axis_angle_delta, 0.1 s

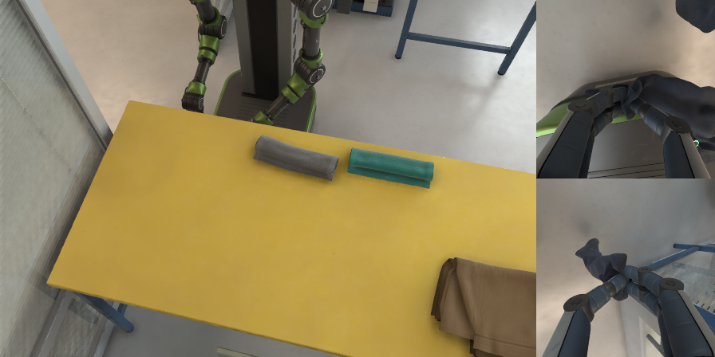R 345 -226 380, 57 0 -82, 82 -1 57, 0, tips 0 -7 145, 12 6 147, -12 6 147. L 268 -31 278, 0 0 -100, -29 -96 0, 0, tips 0 11 146, 12 -5 147, -12 -6 147. Base. Camera 1448 435 2328, -45 -14 -88, -23 97 -3

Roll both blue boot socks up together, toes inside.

right position: 0.0 0.0 0.3; thumb: 0.0 1.6 -0.8; index: 0.0 -1.4 -0.6; middle: 0.0 -1.2 -0.5
left position: 0.0 0.0 0.2; thumb: 0.0 -1.8 -0.9; index: 0.0 1.3 -0.7; middle: 0.0 1.4 -0.6
base: 0.0 0.0 0.0
